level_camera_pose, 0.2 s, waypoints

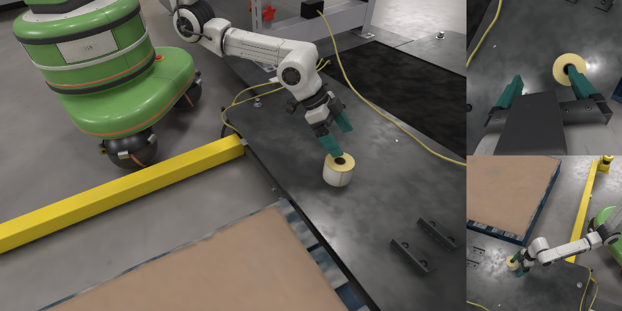R 231 497 534, 52 80 -29, -49 0 -87, 94. Camera 583, -8 70 71, 99 11 0
R558624383552580471451500413094

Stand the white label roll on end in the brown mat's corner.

R553624379551580468446500416094
